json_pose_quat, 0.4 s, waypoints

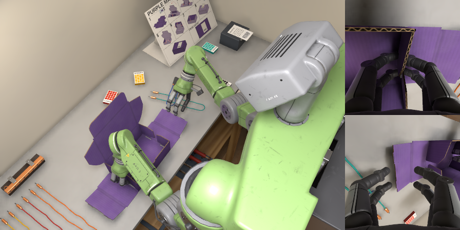R 492 -287 846, 0 54 -84, 0 84 54, 48, tips 18 -33 146, 18 32 146, -18 32 146, -18 -32 146. L 485 91 801, 1 12 -99, -1 99 12, 0, tips 18 0 143, 18 -14 144, -18 -6 141, -18 8 142. Base. Camera 1 453 2043, 33 -48 -81, -83 -56 0
{"right": {"position": [0.492, -0.287, 0.846], "rotation": [0.002, -0.001, 0.960, 0.279], "gripper": 0.048, "thumb": [0.018, -0.033, 0.146], "index": [0.018, 0.032, 0.146], "middle": [-0.018, 0.032, 0.146], "ring": [-0.018, -0.032, 0.146]}, "left": {"position": [0.485, 0.091, 0.801], "rotation": [0.005, -0.004, 0.998, 0.061], "gripper": 0.000, "thumb": [0.018, 0.000, 0.143], "index": [0.018, -0.014, 0.144], "middle": [-0.018, -0.006, 0.141], "ring": [-0.018, 0.008, 0.142]}, "base": [0.000, 0.000, 0.000]}

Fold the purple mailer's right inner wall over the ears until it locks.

{"right": {"position": [0.493, -0.278, 0.817], "rotation": [0.000, -0.005, 0.960, 0.279], "index": [0.018, 0.031, 0.146]}, "left": {"position": [0.484, 0.093, 0.791], "rotation": [0.003, -0.005, 0.998, 0.063], "thumb": [0.018, -0.014, 0.134], "index": [0.018, 0.002, 0.138], "middle": [-0.018, 0.005, 0.136], "ring": [-0.018, -0.004, 0.136]}}
